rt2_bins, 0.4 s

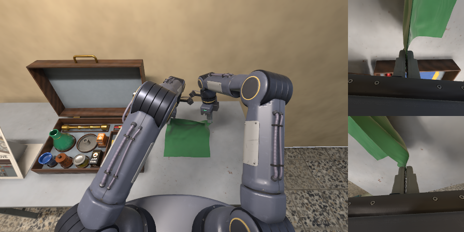R 542 -189 140, -23 -18 -96, 87 -47 -12, 2. L 539 30 135, -13 17 -98, -99 -1 13, 2. Base. Head 0 52. Camera 50 -1 800, 62 0 -79, 0 -100 0

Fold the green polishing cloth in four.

0 123 129 125 128 123 126 255 123 128 125 128 126 128 255 128 128 128 128 128
